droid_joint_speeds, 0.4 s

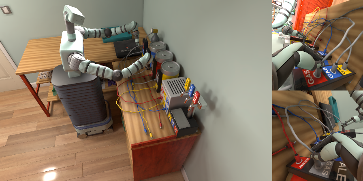R joints 69 36 -33 59 114 -94 -57, 633 -152 144, 36 2 -93, -22 97 -6, 1, tips 14 31 105, 23 44 106, 6 46 106. L joints 70 35 -25 62 113 -104 -49, 631 151 190, 36 -1 -93, 21 98 7, 0, tips 15 -34 105, 22 -44 106, 6 -44 105. Torso joints 236. Base. Camera 266 -1318 1114, 15 67 -72, 97 -22 -1

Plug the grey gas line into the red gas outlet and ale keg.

[0.02, 0.00, 0.01, -0.04, 0.01, -0.02, -0.02, 1.00, 0.002, 0.010, -0.010, -0.004, -0.007, -0.005, 0.000, -0.004, -0.005, 0.04, -0.01, 0.01, -0.09, 0.01, -0.02, -0.04, 1.00, 0.000, 0.000, 0.000, 0.000, 0.000, 0.000, 0.000, 0.000, 0.000, 0.000, 0.000, 0.000, 0.000]
